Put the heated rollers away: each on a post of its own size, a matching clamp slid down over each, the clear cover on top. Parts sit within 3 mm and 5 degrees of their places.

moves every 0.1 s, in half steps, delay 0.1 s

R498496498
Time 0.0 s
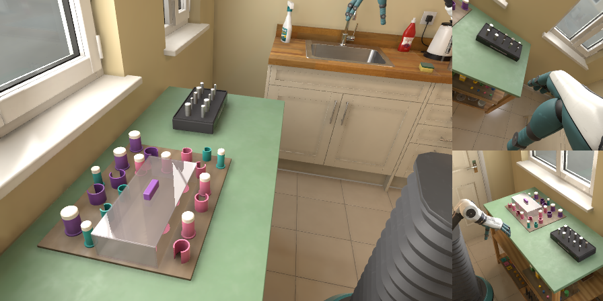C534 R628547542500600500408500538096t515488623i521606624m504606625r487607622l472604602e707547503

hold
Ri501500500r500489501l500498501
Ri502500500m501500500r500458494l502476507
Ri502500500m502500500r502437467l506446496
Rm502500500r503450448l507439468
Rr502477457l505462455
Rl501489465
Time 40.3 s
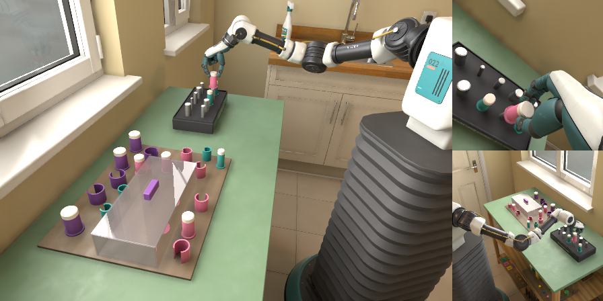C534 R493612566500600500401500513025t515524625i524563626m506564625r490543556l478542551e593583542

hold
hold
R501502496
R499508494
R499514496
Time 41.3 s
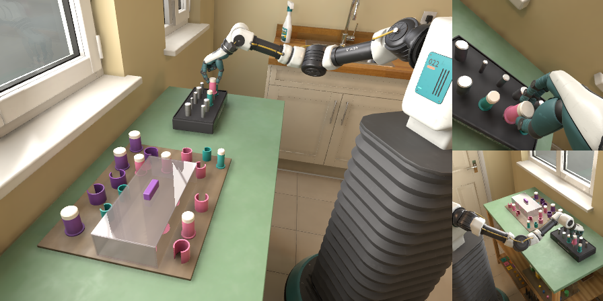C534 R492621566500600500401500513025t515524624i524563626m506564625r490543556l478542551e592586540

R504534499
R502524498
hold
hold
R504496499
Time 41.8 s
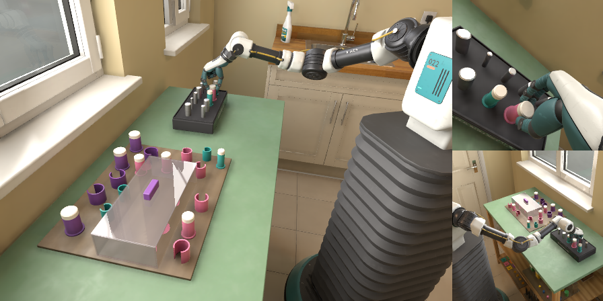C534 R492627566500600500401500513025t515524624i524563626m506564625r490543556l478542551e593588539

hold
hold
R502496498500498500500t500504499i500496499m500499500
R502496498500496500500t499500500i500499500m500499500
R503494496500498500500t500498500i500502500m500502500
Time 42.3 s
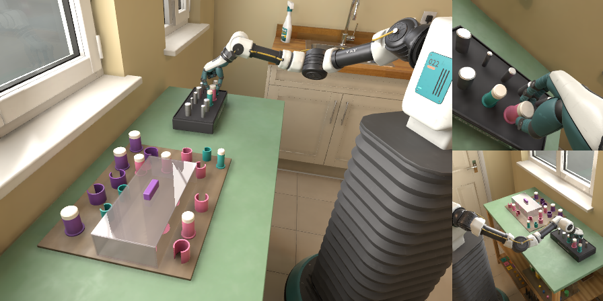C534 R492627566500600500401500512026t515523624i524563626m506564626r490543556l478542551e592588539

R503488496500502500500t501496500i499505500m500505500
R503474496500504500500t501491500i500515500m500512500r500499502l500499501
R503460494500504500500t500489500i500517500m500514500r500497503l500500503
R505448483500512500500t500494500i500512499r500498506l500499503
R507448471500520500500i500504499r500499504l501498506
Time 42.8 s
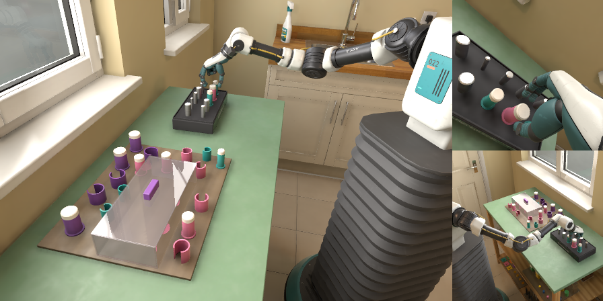C534 R492621565500600500401500516052t515513625i524580626m506579626r490540559l478541553e593587540

R511468459500528500500
R512492455500530500500r500500502l500500503
R508504463500524500500r500500502l500500502
R504502476500516500500r500500502
R502500488500508500500r500500502
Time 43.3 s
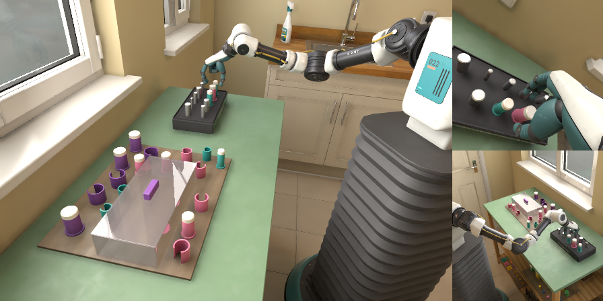C534 R494618556500600500407500536053t515513624i524580625m506580626r490540564l478540559e595591539

Rr500500502
Rr500500502
hold
hold
B503501503
B510502511
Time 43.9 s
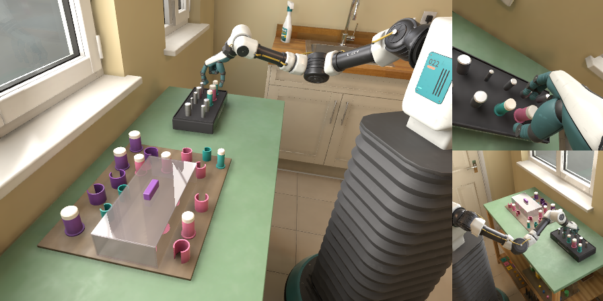C534 R493618555500600500407500537053t515513624i524580625m506580626r490540566l478540559e594591538

B520504522
B530507532
B538509540
B541510544
B541511544
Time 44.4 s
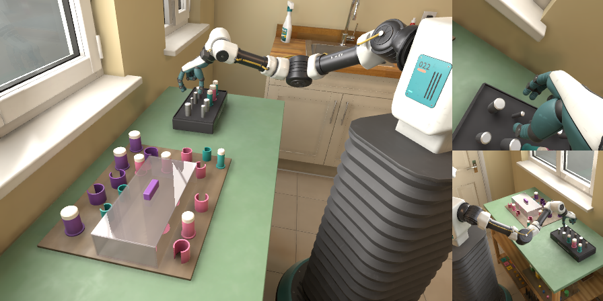C534 R465619526500600500403500526053t515513624i524580625m506580626r490540566l478540559e567592521

B538510541
R510492502 B532508535
B523505526
B513503515
hold
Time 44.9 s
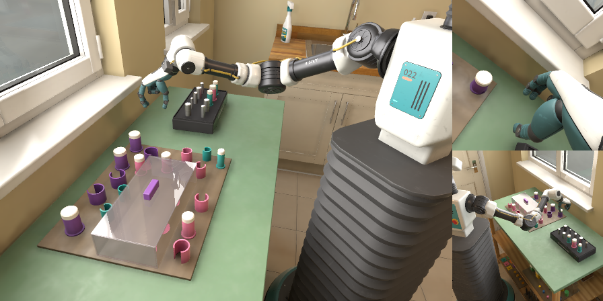C534 R443618496500600500401500514053t515513625i524580625m506580626r490540566l478540559e546591504

hold
hold
hold
hold
hold
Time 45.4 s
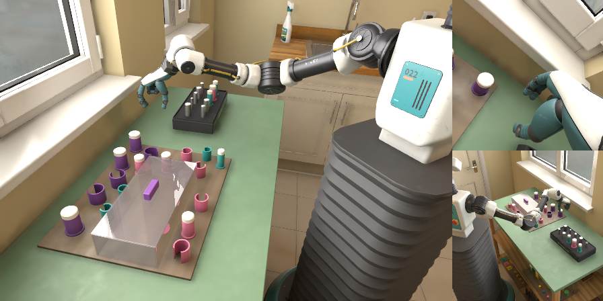C534 R444618496500600500401500514053t515513625i524580625m506580626r490540566l478540559e546591503

hold
hold
hold
R496502487
R486512473
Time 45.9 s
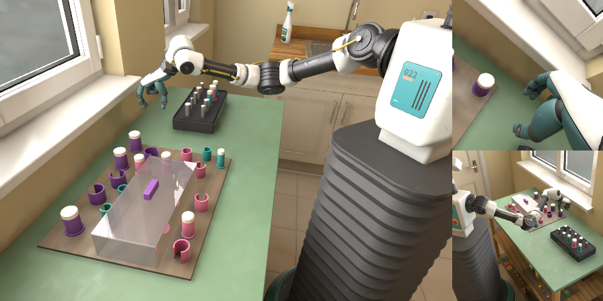C534 R444618496500600500401500515053t515513625i524580625m506580626r490540566l478540559e545592502

R470528450
R456538434
R452542423502498500500
R457538430
R470528448
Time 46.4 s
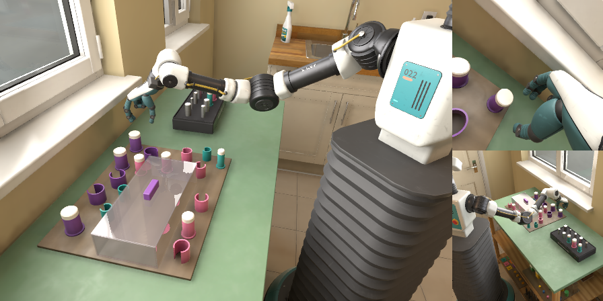C534 R433628480501600500401501514053t515513625i524580625m506580626r490540566l478540559e536597478

R483514469
R494504487
R501498496500500502500
hold
hold
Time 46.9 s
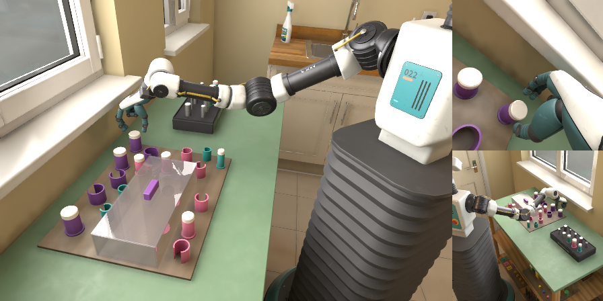C534 R430631476500600500401500514053t515513625i524580625m506580626r490540566l478540559e534596473

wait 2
R503512496t500505500i500495500m500495500
R503528496
R504532499t500505500i500495500m500495500
R504524501t500504500i500495500m500495500
R504512499t500504500i500495500m500495500
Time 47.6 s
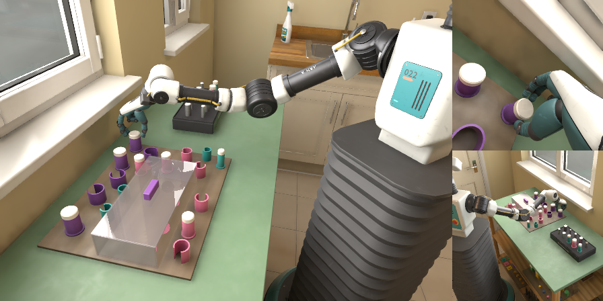C534 R430637476500600500401500514039t515519625i524573625m506573626r490540566l478540559e535597472

Rt500504500i500495500m500495500
Rt500504500i500495500m500495500
Rt500501500i500495500m501498500
Rt500503499i500499500
Rt500508498i500499499m500497498r500500499l501500499
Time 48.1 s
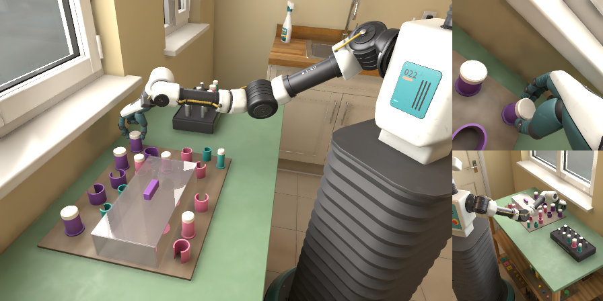C534 R430638476500600500401500514034t515520625i524569626m507570626r490540566l478540559e535597472

Rt501512498i499497499m500495498r500500497l501500497
R504494501t501512498i499495499m499494498
R505482505500502500500r500500497
R508468513500504500500i499494499r500500497l500500498
R516450535500514500500m500494498l500500498
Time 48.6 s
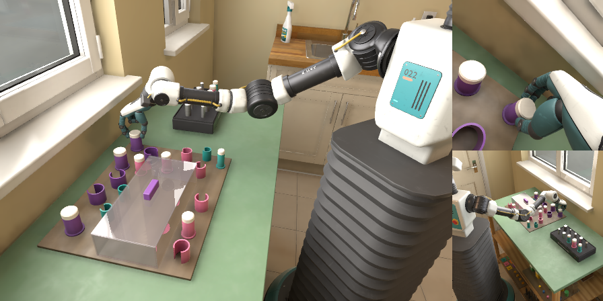C534 R431635477500600500401500515032t516522624i524569625m506569625r490540562l479540556e535597473

R525438559500524500500r500500497l500501498
R533430581500532500500
R538434589500536500500r500501497l500501498
R539436596500538500500
R537440593500538500500
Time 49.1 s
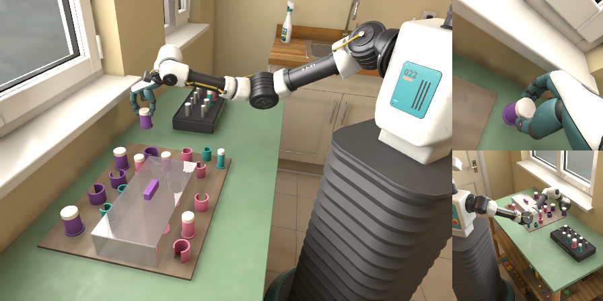C534 R438620497500600500409500541032t516522624i523569625m506569625r490541558l478541553e539595489

R535446585500534500500r500501498l500501498
R531454570500528498500
R522466548500520498500
R515476529500512500500r499502499
R510488514500506500500
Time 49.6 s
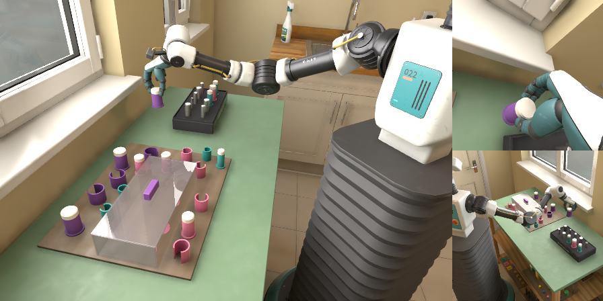C534 R444611513500600500420500560032t516522624i523569625m506569625r490542556l478542551e541589500

hold
hold
hold
R502496498
B500500499
B499498490
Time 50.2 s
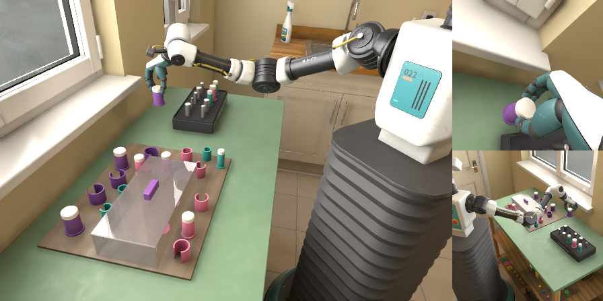C534 R444611514500600500421500561032t516522624i523569625m506569625r490543556l478542551e541588500

B497495473
B494492455
B492491444
B492490441
B493491445
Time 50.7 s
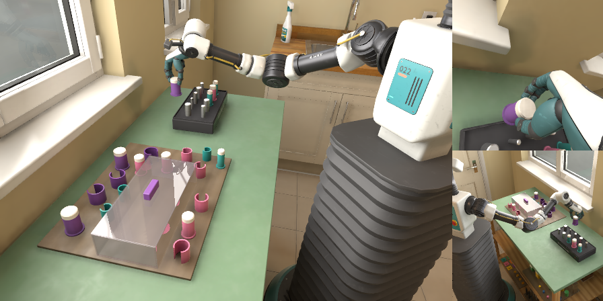C534 R463611548500600500432500573032t516522624i523569625m506569625r490543556l478542551e557588518

B495493458
B497496475
hold
hold
hold
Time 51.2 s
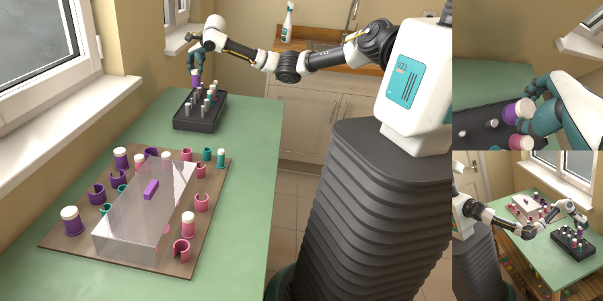C534 R475610563500600500438500578032t516522624i523569625m506569625r490543556l478542551e565588526

hold
hold
hold
hold
hold
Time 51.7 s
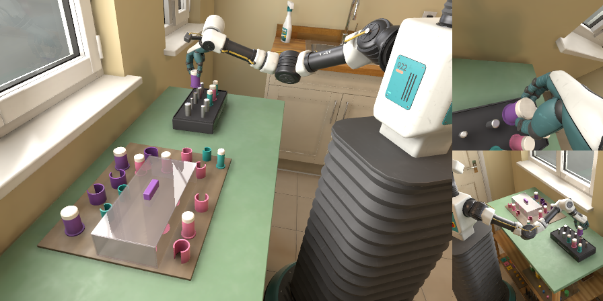C534 R474611563500600500438500578032t516522624i523569625m506569625r490543556l478542551e565588526

R509498510
R516502523
R519504530
R518502525
R512504514500500502500
R508508503
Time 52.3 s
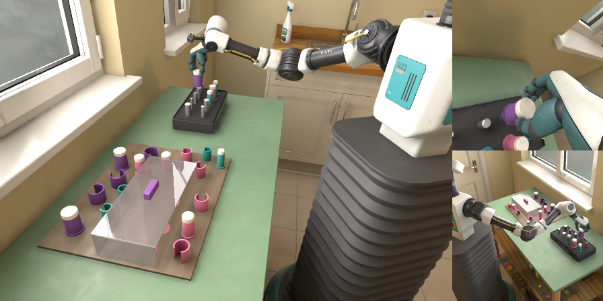C534 R477612569500600500438500578032t516522624i523569625m506569625r490543556l478542551e570586531

R505514497500500502500
R502518498
R502524498
R502530498
R502536498t500511498m500495499
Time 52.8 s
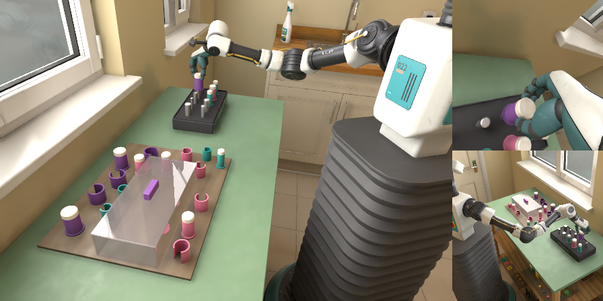C534 R477618569499600499438500578032t516522624i523569625m506569625r490543556l478542551e571588531

R503540496
R503534496
R502524498
R502510498
hold
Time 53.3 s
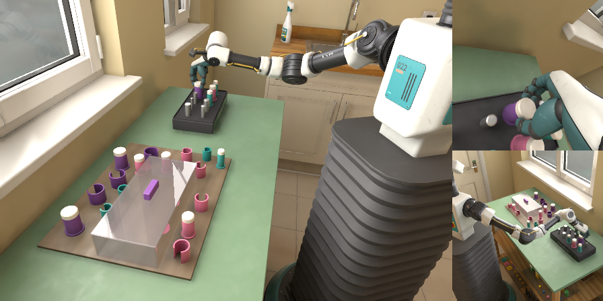C534 R477627569499600499438500578032t515522624i523569625m506570626r490543556l478542551e572591529

hold
R502496498500498500500t501508499i500496499m500496499
R502496498500496500500t500503500i500499500m500498500
R502492498500498500500t500499500i500501500m500501500
R503488496500502500500t500497500i500504500m500503500
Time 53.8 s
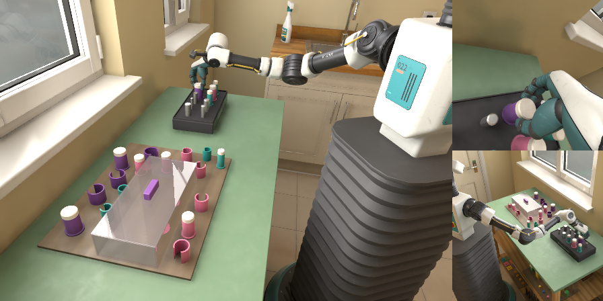C534 R477627569499600499437500578035t515521625i524570626m506571626r490543556l478542551e572591529

R503476496t500495500i500505500m500505500
R503464492t500495500i500506500m500507500r500498504l500498504
R502448478500498500500t500498500m500505500r500499504l500499503
R497440457500494500500r500498507l501498506
R492454428500488500500l501500503
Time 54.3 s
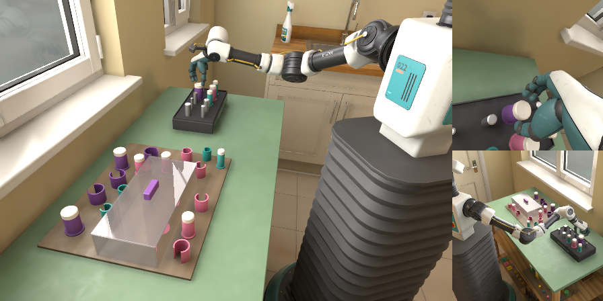C534 R477618565499600499436500577046t515517625i524577625m506577626r490541560l478540555e571589530

R490480403500484500500r500500503l500500503
R489502387500482500500r500500502l500500502
R487510382500482500500m500499500r500500502
R487512382500482500500
R487514382500482498500r500500502l501500501
